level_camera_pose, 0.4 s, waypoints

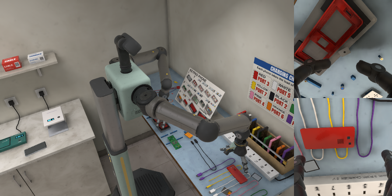R 401 1140 877, -1 100 1, -43 -1 90, 126, tips 0 -76 145, 23 103 129, 0 74 147, -23 103 129. L 21 1175 1327, 0 100 1, 45 -1 89, 38, tips 0 30 128, 23 -102 129, 0 -26 131, -23 -102 129. Base. Camera 2066, -6 59 81, 99 10 0
R600785469499600501457499590126t500500500i500500500m500500500r500500500 L505794582500600501545499589038t500500500i500500500m500500500r500500500 B500500500

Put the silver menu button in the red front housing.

Ri500499500r500499500 L504795582500600500490500599026t500493500m500507500
